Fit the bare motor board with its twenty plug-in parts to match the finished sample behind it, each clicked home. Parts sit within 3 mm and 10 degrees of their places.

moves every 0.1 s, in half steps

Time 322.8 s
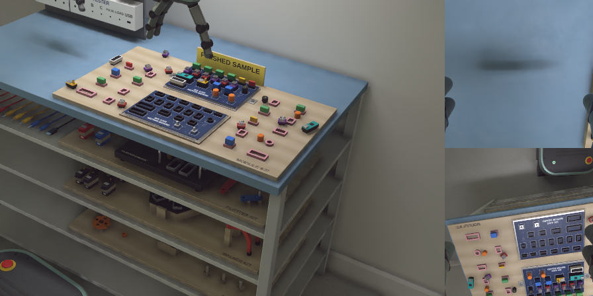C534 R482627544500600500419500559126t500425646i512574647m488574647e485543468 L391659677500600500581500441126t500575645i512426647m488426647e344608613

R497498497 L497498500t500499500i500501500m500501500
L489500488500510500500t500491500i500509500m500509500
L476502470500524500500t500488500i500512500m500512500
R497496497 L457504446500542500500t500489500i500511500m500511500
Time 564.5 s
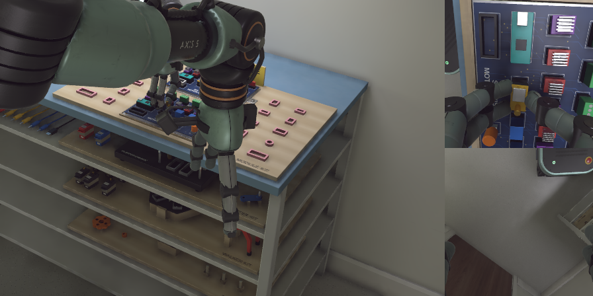C534 R501627418500600500474500597126t500425646i512574647m488574647e456544357 L472686580497600495550506586010t500514645i512487646m488486646e398617562

L500502500501494499500
L500504500501490499500
L499504499
L499502499t500482492i500515493m500514494
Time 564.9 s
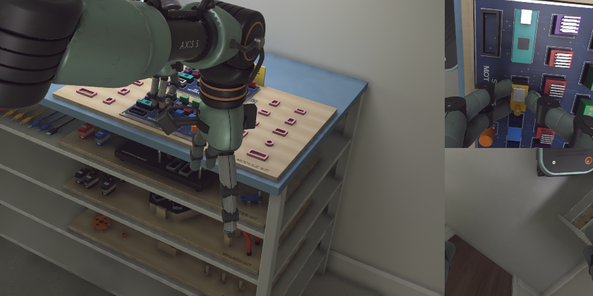C534 R501627418500600500474500597126t500425646i512574647m488574647e456544357 L472686580498600496546505589010t500514645i512487646m488486646e398617561

L499504499
L500506500
L499510501
L499514501
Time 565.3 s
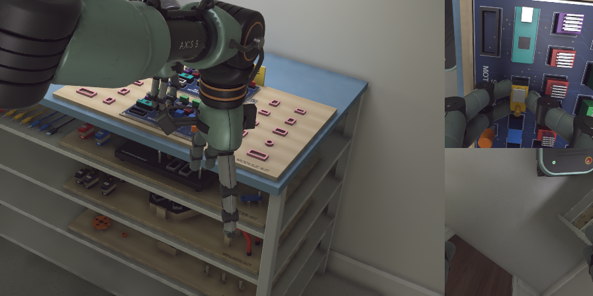C534 R501627417500600500474500597126t500425646i512574647m488574647e456544357 L473688580498600496546505589010t500514645i512487646m488486646e398617561

hold
Lt500481491i500516493m500516493
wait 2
L497504500t500490496i500509497m500508497
L497502500t500501500i500501500m500501500
L499502501t500502500i500499500m500499500
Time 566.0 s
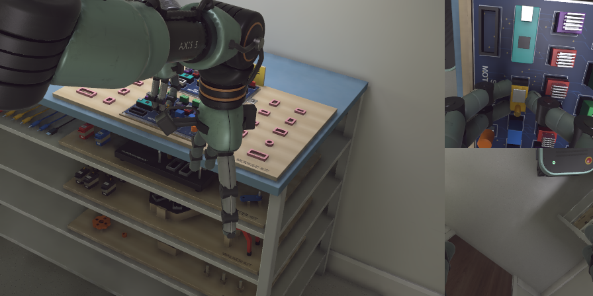C534 R501627417500600500474500597126t500425646i512574647m488574647e456544357 L473688580498600496546505589011t500514645i512486646m488485646e399617561

Lt500502500i500498500m500498500
L499500501m500498500
L497494500t500501500
L497474500
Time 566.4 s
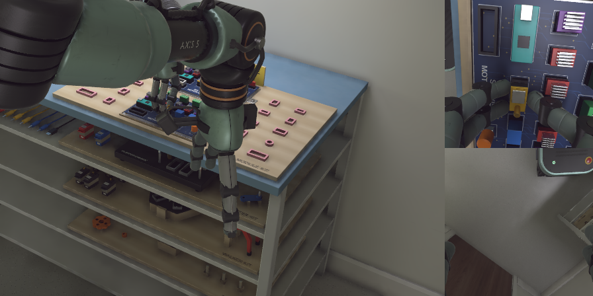C534 R501627418500600500474500597126t500425646i512574647m488574647e456544357 L473688580498600496546505589016t500516645i512484646m488483646e398617561

L496454499m500501500
L487456494496500502500
L478474488490500505500t500501500i500499500m500501500
L479490484489500506500t500502500i500498500m500499500
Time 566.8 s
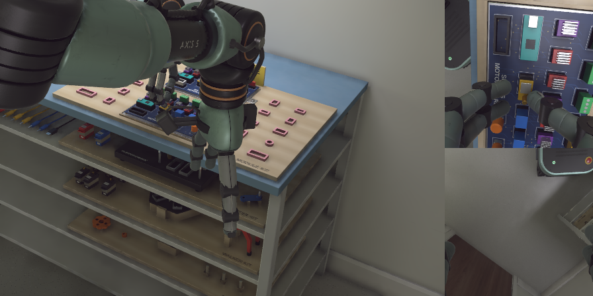C534 R501627418500600500474500597126t500425646i512574647m488574647e456544357 L471681578497600493546508588016t500517645i512484646m488484646e396617562

L486498485
L492510490496500502500
L496518496
L497520500
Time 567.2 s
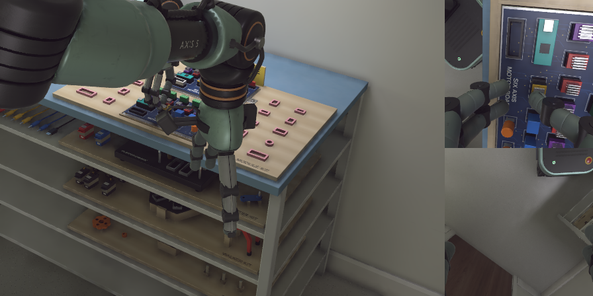C534 R501627418500600500474500597126t500425646i512574647m488574647e456544357 L469682576495599489546512588019t500519645i512482646m488483646e396617562

L499518501
L500522506t500501501
L500530506
L499526504t500506503
